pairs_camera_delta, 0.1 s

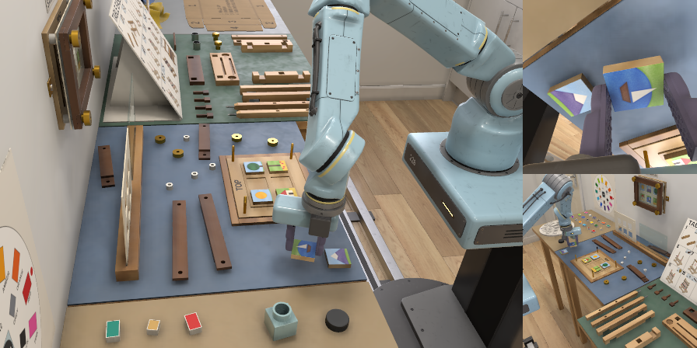R 93 124 888, -6 83 56, -98 -15 11, 39. Base. Camera 640, 6 -82 -56

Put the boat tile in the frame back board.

position x=-5 y=-35 z=+27 rotation rx=-0.1 ry=-3.3 rz=-1.4 grip=-6 | base forward=+0 left=+0 turn_left=+0.0
